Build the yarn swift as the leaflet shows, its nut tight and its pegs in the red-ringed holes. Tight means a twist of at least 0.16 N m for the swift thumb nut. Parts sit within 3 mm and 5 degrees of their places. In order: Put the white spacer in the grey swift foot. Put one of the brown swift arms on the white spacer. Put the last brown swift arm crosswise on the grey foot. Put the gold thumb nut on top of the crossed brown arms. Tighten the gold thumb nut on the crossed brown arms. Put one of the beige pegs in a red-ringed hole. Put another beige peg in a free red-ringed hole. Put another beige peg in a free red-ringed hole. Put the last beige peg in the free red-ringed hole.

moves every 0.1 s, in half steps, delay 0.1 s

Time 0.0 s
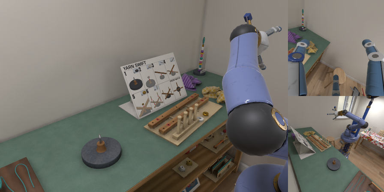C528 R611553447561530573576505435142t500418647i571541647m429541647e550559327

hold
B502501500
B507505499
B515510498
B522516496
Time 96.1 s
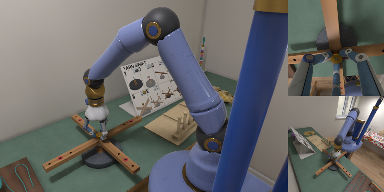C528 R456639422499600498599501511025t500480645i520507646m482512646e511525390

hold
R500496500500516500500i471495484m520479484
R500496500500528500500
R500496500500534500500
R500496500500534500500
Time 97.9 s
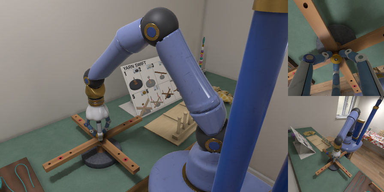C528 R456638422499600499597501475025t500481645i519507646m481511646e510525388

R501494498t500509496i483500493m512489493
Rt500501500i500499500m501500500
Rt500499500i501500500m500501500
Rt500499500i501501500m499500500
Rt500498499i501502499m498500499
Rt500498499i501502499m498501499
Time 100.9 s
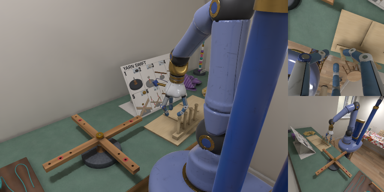C528 R537624446497600501581502558043t500471646i526514647m475515647e550513381

R541510515496494495500
R518506506
hold
R500498500500500500500
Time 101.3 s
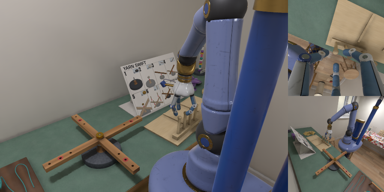C528 R542626447499600499580501560043t500471646i526514647m475515647e548513384

hold
hold
R497514500
R496528499
R496542499
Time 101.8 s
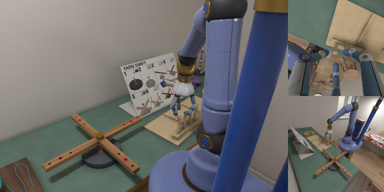C528 R542628447499600499580502560043t500471646i526514647m475515647e546514385

R498548499
R500544500
R502532501
R501516498
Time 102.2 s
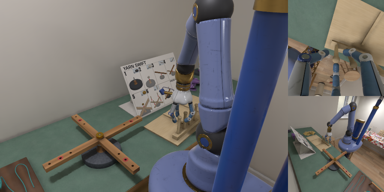C528 R542637447499600498580502560043t500471646i526514647m475515647e542516392

hold
hold
hold
hold
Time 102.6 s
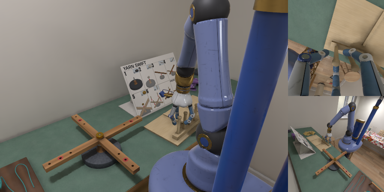C528 R542638447499600499580502560043t500471646i526514647m475515647e542516392

hold
R499502502
hold
R497502500
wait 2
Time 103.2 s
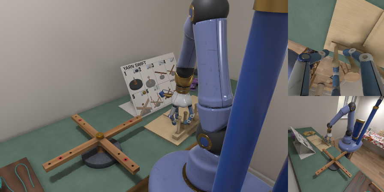C528 R541638447499600499580502560043t500471646i526514647m475515647e541516393

hold
Rt500504500i496498500m504497500
hold
Rt500504500i496498500m504497500
Rt500504500i496498500m504497500
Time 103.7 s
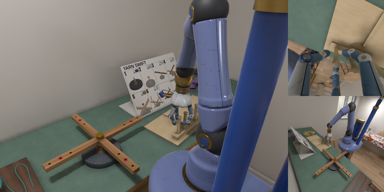C528 R541638447499600499580502560035t500475646i522513647m478512647e541516393

Rt500504500i496498500m504498500
Rt500504500i496498500m504498500
Rt500504500i496498500m504498500
Rt500504500i496498500m504498500
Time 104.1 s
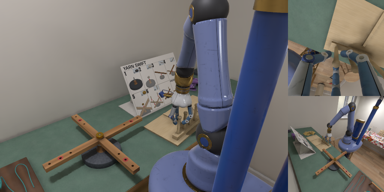C528 R541638447499600499580502560025t500480646i518510647m483510647e541516393

Rt500504500i496498500m504498500
Rt500504500i496498500m504497500
Rt500504500i496497500m504497500
Rt500504500i495497500m505497500
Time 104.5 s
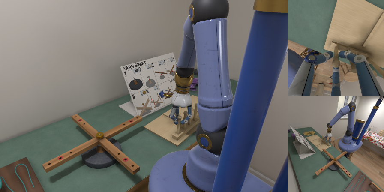C528 R541638447499600499580502560015t500485646i514508647m487507647e541516393

Rt500504500i495497500m505498500
Ri499500500m501500500
R500498500t500509495i488493492m513493492
R500496500t500518489i476486482m524486482
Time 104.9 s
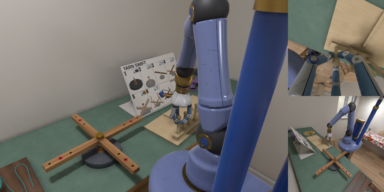C528 R541638447499600499580502560010t500487646i512507647m489506647e541516392

R500490500t500524484i469482473m531482473
R500480500i470483475
R500468500m530483475
R500458500t500522486
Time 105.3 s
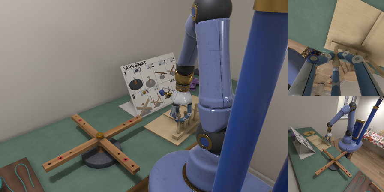C528 R541634447499600499580502560007t500489645i511506646m490505646e543515389

R500450500
R500446500
R503456500
R502480501
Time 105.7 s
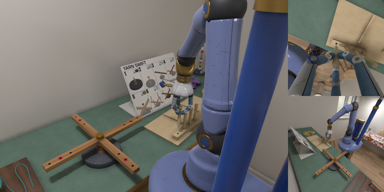C528 R542624447499600499580502560007t500489645i511506646m490505646e549513382

hold
hold
hold
R484482491503498500500
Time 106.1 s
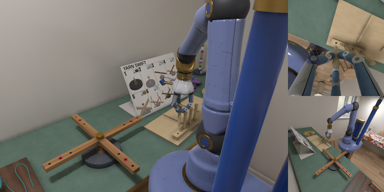C528 R542623447499600499580502560007t500489645i511506646m490505646e549513382

R464468481506494502500
R436474466512490504500
R413488457515488506500
R402492451517486510500
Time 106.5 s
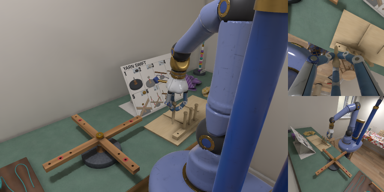C528 R529619441497600507576498565007t500489645i511506646m490505646e556512373

R400492450518484513500
R403494450518480516500
R405496451514478518500
R402494451507476515500
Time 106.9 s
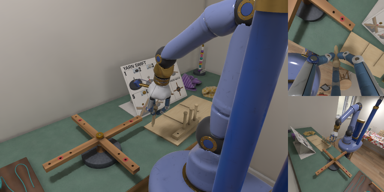C528 R508618431486597519566495575007t500489645i511506646m490505646e561513367

R399494452502476511500
R396494452500474507500
R398494450498474506500
R396494449496472505500
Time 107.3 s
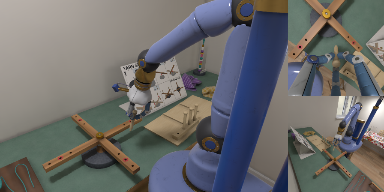C528 R486616421478596516552497585007t500489645i511506646m490505646e555512370

R395494451496472505500i470482476m530485476
R395494451499474504500
R395494451498476503500
R395494451495476496500
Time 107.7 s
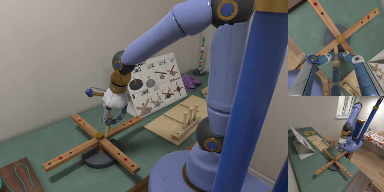C528 R464615410474596511535499594007t500489645i511506646m490505646e544513374

R393494450492476487500
R390494450491478479500
R394494453490480476500
R398496453492484477500e386548511
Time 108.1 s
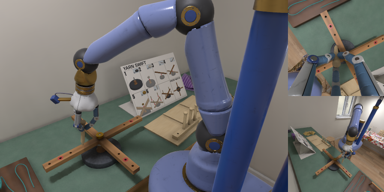C528 R442613400488599502520501598007t500489645i511506646m490505646e522519380

R406500456492486480500
R427510464496490485500
R452520478i470482475
R477516491498498499500
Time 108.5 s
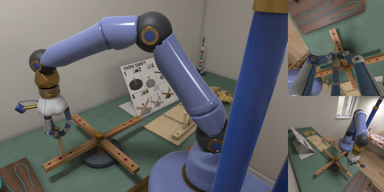C528 R426615392500600498513502599007t500489645i511506646m490505646e503529380

R494506498
hold
hold
R500504503
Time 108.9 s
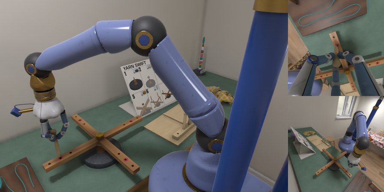C528 R425616392500600498512502599007t500489645i511506646m491505646e502530381

R498508506
R498510506
R498508506
R499506504
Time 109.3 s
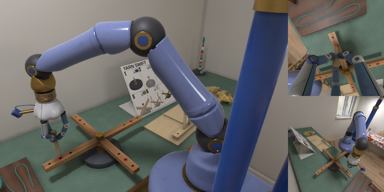C528 R425618393500600498512502599007t500489645i511506646m491505646e501530381

R500506503
R500506500
R500508500i470481474m530486476
R500512500
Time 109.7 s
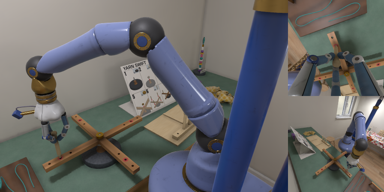C528 R425620393500600498512502599007t500489645i511506646m491505646e501531381

R502514501
R502516501
R500516500
R500510500
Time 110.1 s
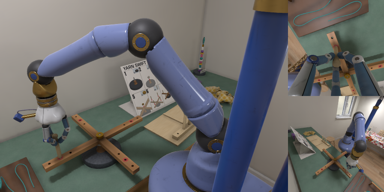C528 R425623393500600498512502599007t500489645i511506646m491505646e500531382

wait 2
R500500500
Rt500517490i476485482m524489484
Rt500506497i491495495m509496495
Rt500499500i501500500m499500500
Rt500499500i501500500m499501500
Rt500498500i501501500m499501500
Rt500498499i501501499m499501499
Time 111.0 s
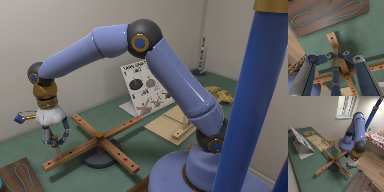C528 R425624393500600498512502599012t500486646i513507647m489506646e500531382

Rt500494500i504503500m494503500
Rt500488501i510506500m489507500
Rm489507501
hold
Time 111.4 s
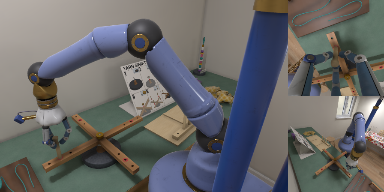C528 R425624393500600498512502599027t500478646i519511647m482510646e500531382

Rt500497500
hold
R500496500
R500472500
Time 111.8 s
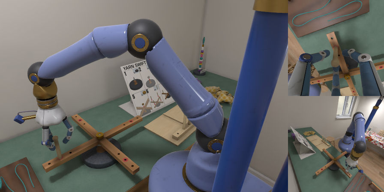C528 R425624393500600498512502599038t500473646i524513647m477514647e500531382

R504446501
R520426507502502501500
R538424515502502504500
R570452526503502512500
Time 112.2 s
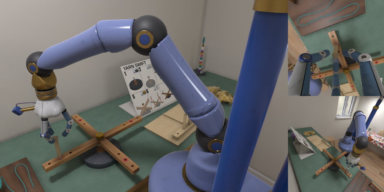C528 R427612394499600498513502599038t500473646i524514647m477514647e507526381

R597486536505504521500
R609502540508506526500
R609508540511506525500
R608512541510506520500
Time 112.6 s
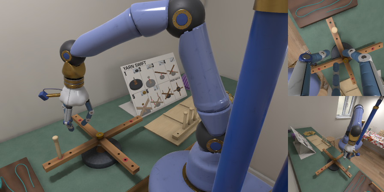C528 R447608402482598504516499599038t500473646i524514647m477514647e533515377

R610512543509508514500
R608512541508508506500
R607512540506508499500
R605512542505510494500
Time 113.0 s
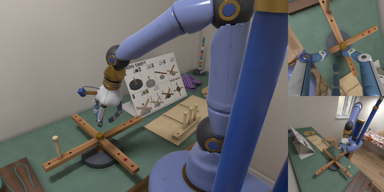C528 R470611411473596511521495598038t500473646i524514647m477514647e553512371

R605510542504510491500
R605510542504510491500
R606512545504512491500
R604512548502512487500
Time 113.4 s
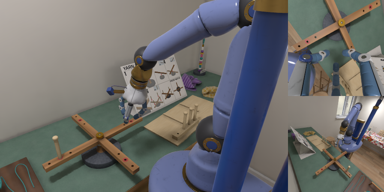C528 R493613419477596516528491596038t500473646i524514647m477514647e564513365

R602510550500510483500
R602512554497510483500
R601510558498510486500
R597510563496508485500
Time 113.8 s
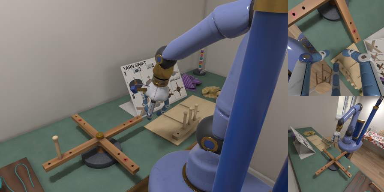C528 R515616430486598516534489593039t500473646i524514647m477514647e566514364

R595510566495508484500
R592512574491508486500
R590512577487508488500
R585516577483506490500
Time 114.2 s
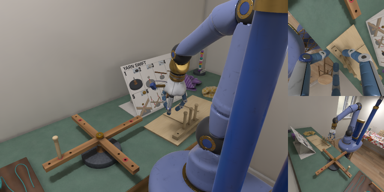C528 R535619444495599510538492592039t500473646i524514647m477514647e556512374

R577520571483504493500
R557530554487502493500
R535536533494502495500
R517524515
